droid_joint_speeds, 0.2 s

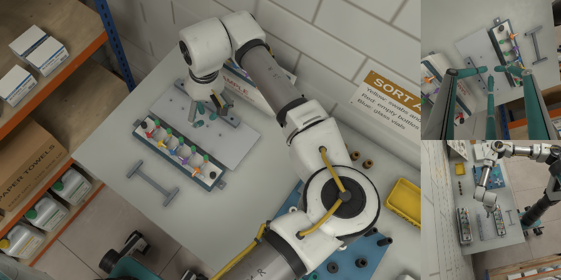R joints 94 25 -97 85 -86 85 120, 537 -17 150, 0 0 -100, -50 87 0, 19, tips 0 -16 199, 14 8 199, -14 8 200. Torso joints 486. Base. Camera 191 -249 1006, 32 20 -92, 54 -84 0

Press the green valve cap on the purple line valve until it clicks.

done
